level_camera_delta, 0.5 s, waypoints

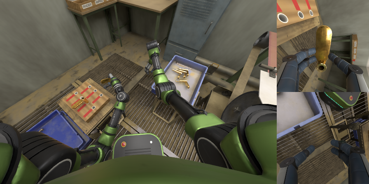R 104 626 609, -23 94 -25, -78 -33 -53, 40, tips 0 -29 145, 12 28 147, -12 28 147. L -233 587 481, -56 48 67, -9 -84 53, 28, tips 0 22 145, 12 -25 146, -12 -23 146. Base. Head -4 58. Camera 1283, 0 85 53, 100 0 0

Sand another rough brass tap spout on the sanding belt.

R601532490512481493501t500500500i500500500m500500500 L384483444483474465485t500483494i500518494m500514496 B500500500 E500500
